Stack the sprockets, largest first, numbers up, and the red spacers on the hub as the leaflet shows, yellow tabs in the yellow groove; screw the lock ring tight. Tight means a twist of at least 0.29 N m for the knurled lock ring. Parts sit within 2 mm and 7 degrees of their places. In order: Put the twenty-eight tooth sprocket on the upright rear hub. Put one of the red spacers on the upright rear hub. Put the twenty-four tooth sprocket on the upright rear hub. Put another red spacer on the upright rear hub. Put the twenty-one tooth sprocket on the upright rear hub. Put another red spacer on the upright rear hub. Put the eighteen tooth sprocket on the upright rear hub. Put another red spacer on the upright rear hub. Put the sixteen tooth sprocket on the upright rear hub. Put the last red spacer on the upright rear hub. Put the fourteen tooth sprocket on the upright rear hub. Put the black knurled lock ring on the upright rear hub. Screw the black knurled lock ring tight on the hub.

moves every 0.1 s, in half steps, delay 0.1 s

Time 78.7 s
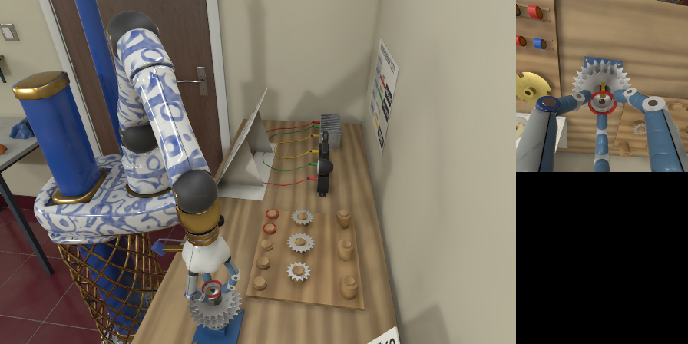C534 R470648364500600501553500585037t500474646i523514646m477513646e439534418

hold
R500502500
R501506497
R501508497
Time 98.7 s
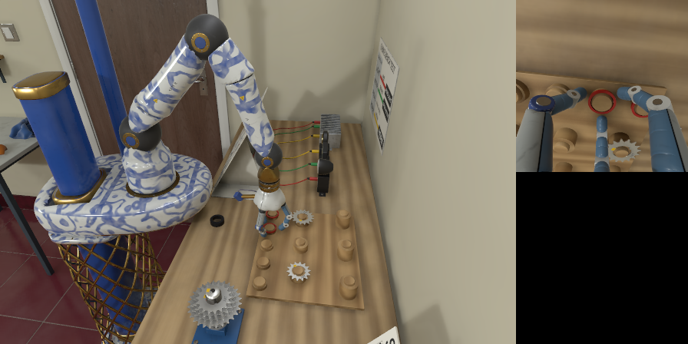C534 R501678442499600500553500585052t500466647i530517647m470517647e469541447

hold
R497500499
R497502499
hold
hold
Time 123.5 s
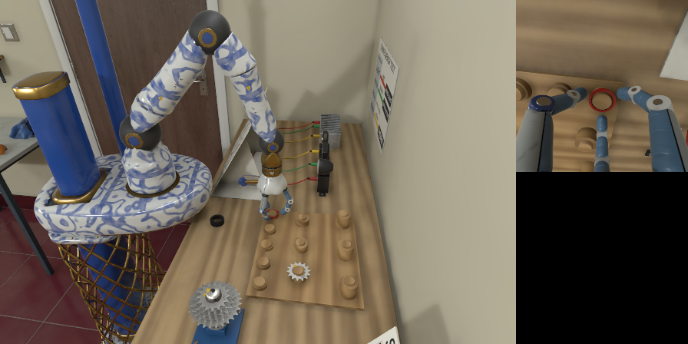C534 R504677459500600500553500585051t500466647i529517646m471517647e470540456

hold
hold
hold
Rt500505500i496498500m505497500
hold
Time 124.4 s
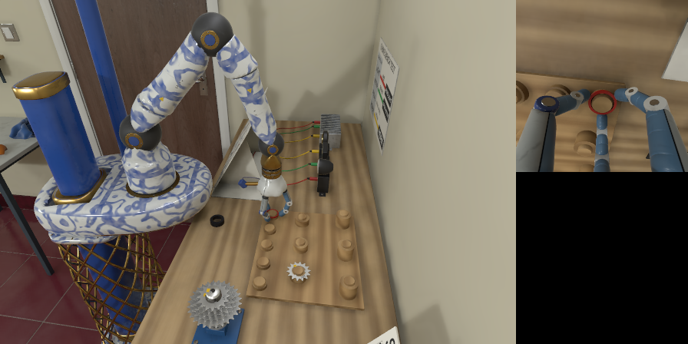C534 R504678459500600500553500585041t500472647i525515647m476514647e471541456

Rt500514494i482489491m519489490
Rt500515494i481489491m519489491
R500498500i482490492m517490492
R500496500
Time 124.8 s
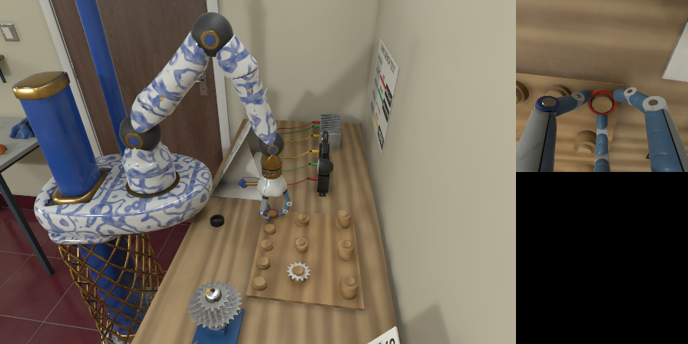C534 R504678459500600500553500585037t500474646i524513646m478513646e471541456

R500490500
R500484500
R500474500
R500464500
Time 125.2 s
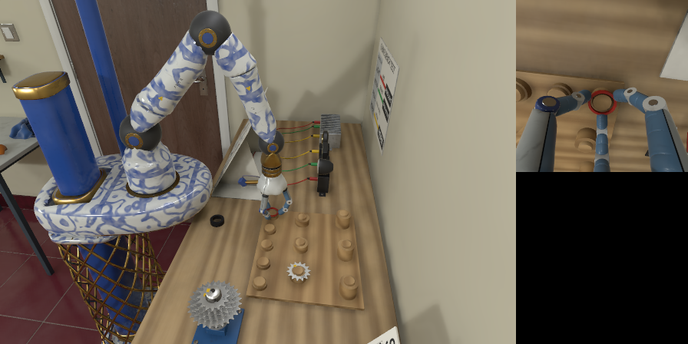C534 R504674459500600500553500585037t500474646i524514646m478513646e468538456

R497448492
R491430480
R483428455
R475444426
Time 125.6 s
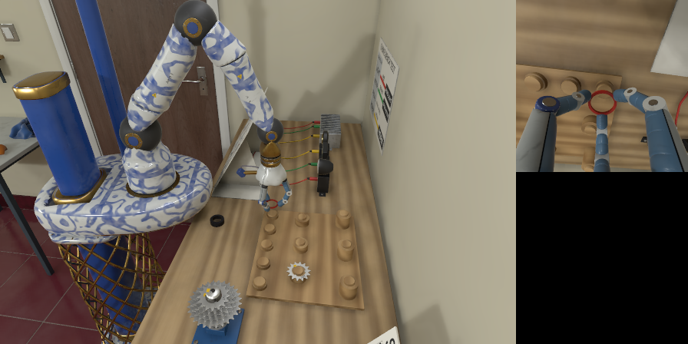C534 R503663456500600500553500585037t500474646i524514646m478513646e457530453

R468460407
R466472402
R464476400
R463476399
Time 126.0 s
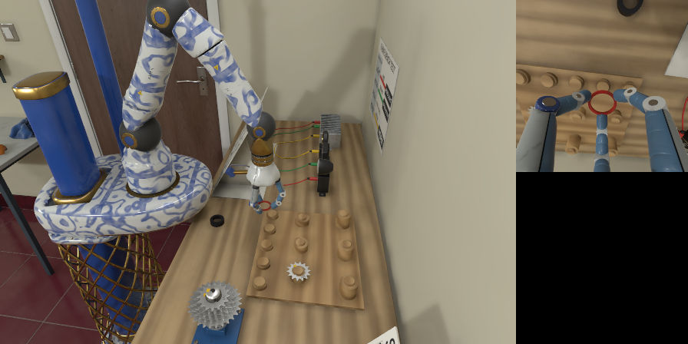C534 R495654433500600500553499585037t500474646i524514646m478513646e447526446

R464476400
R466476400
R466476400
R463476399
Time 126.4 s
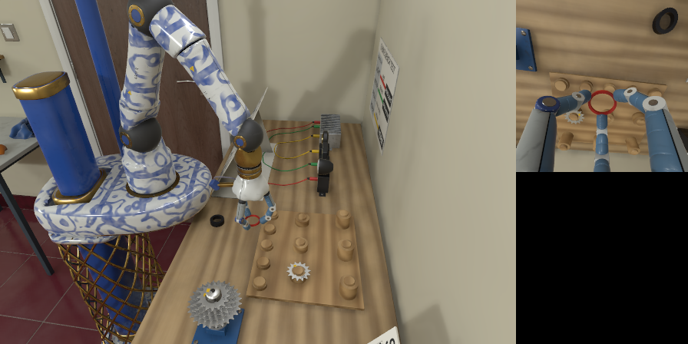C534 R487649412500600501553499585037t500474646i524514646m478513646e440525440

R464476400
R464476400
R463478399
R465482398
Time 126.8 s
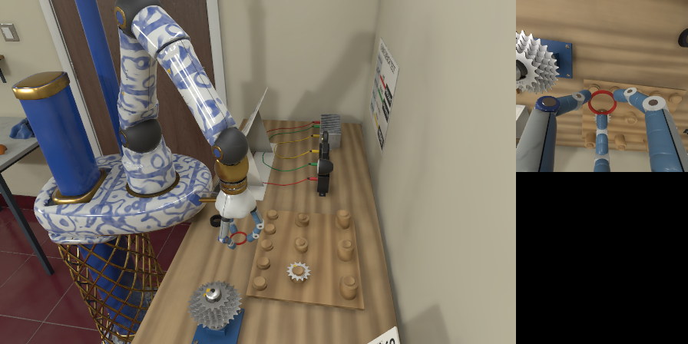C534 R480644393500600501553499585037t500474646i524514646m478513646e437526433

R465486398
R463492399
R468506412
R477522434
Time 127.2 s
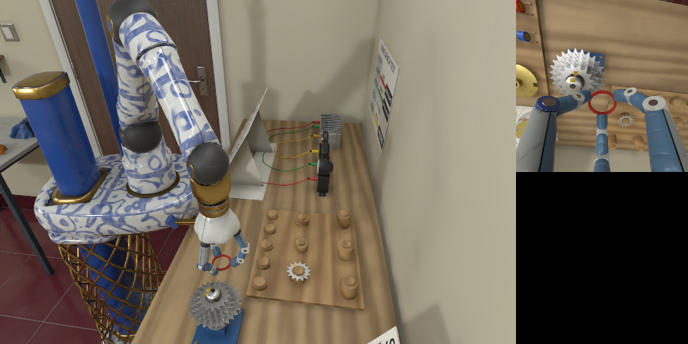C534 R473642371500600501553499585037t500474646i524514646m478513646e437530423

R487528462e514518472
R495526485e513512487
R499516498
hold
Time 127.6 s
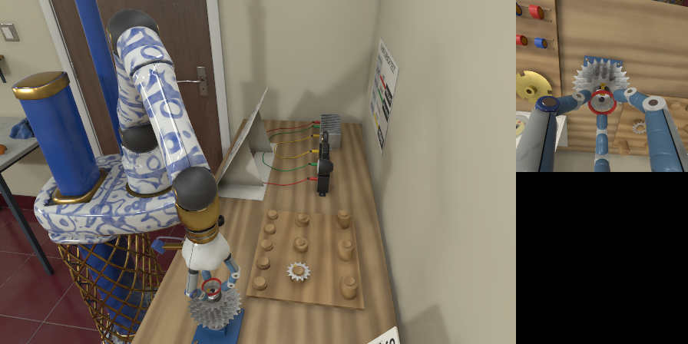C534 R470647364500600501553499585037t500474646i524514646m478513646e439534418

hold
hold
R502504499
R502508499
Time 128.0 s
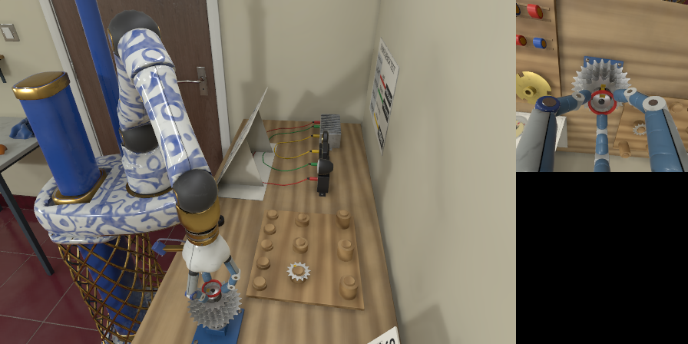C534 R470648364500600500553500585037t500474646i524514646m478513646e439534418

R502510499
R500512500
R500512500
R500510500
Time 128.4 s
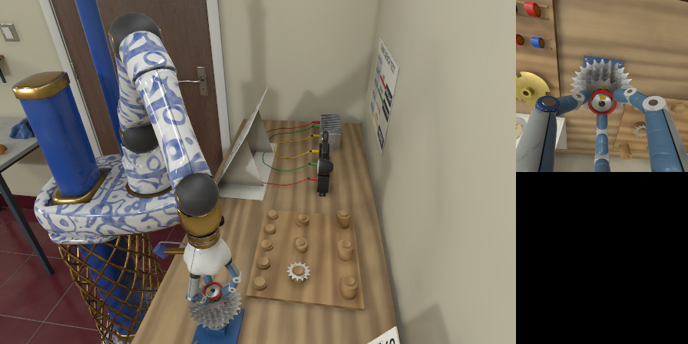C534 R471651364500600500553500585037t500474646i524514646m478513646e440535417

hold
Ri482491492m516490493
hold
hold
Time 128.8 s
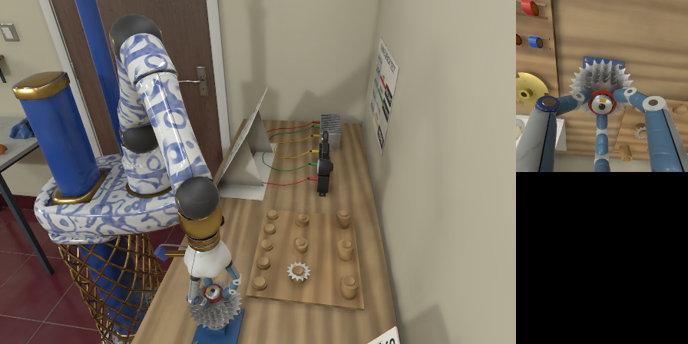C534 R470651364500600500553500585037t500474646i523514646m477513646e440535417

Rt500507498i491495497m509495497
Rt500499500i500499500m501500500
Ri501500500m500501500
Rt500499500i502500500m499501500
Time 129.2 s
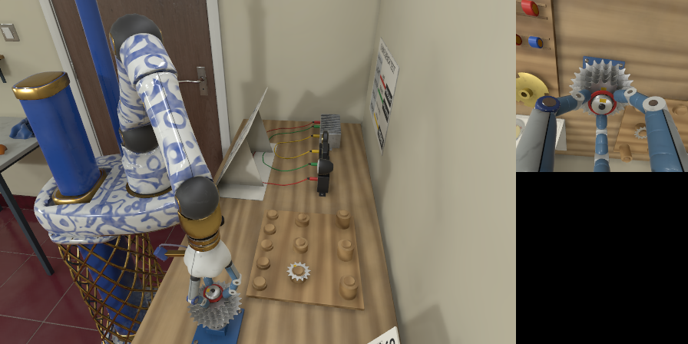C534 R471651364500600500553500585040t500472646i525515646m476513647e440535417

Rt500499500i502501500
Rt500498500i502501500m498501500
Rt500491500i507504500m491505500
Rt500487500i510506500m487508500
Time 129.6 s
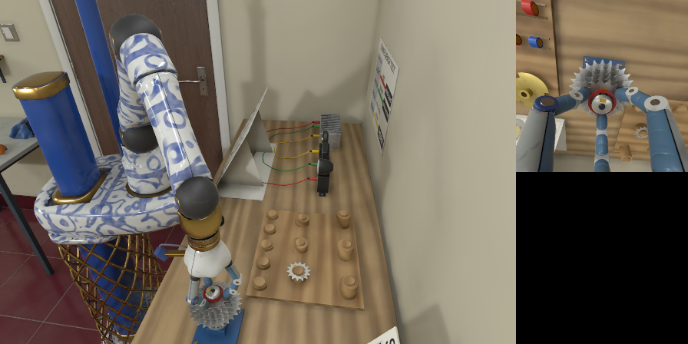C534 R471651364500600500553500585047t500468646i528516646m474515647e440535417

Rm488507500
hold
Rm498501500
hold
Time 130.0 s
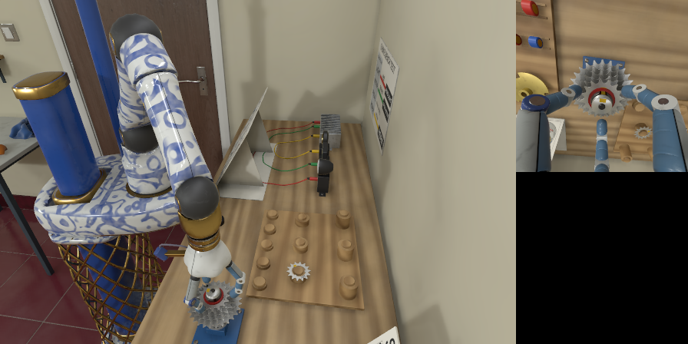C534 R471651364500600500553500585069t500458646i536521646m463521647e440535417

Rm501500500
hold
R500498500
R500494500
R500486500
R500480500
R503472503500506500500
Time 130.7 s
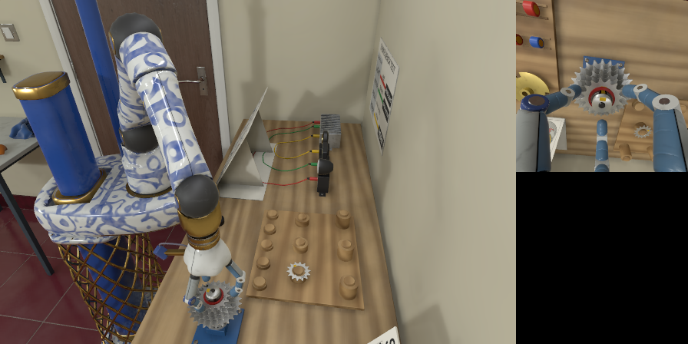C534 R470649364500600500553500585069t500458646i536521646m463521647e439534418

R511466507500514500500
R530470519500524500500
R556486540500530500500
R576502554500534500500
